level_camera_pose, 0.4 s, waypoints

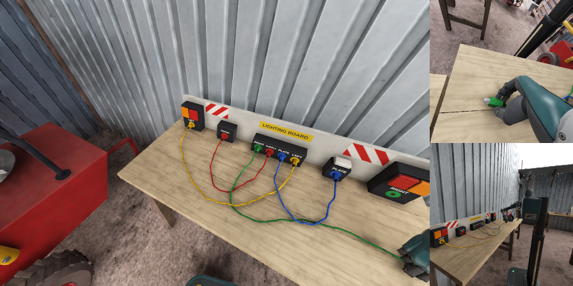R 605 598 60, 24 97 -2, -81 18 -56, 14, tips 15 33 123, 24 62 125, 6 61 124, -10 41 57, -21 41 52. Base. Camera 621, 0 71 70, 100 1 0
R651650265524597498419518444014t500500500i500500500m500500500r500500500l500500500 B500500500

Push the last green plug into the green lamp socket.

R652642269526596508445522420000t502514496i499490497m500495499r500502498l500501499
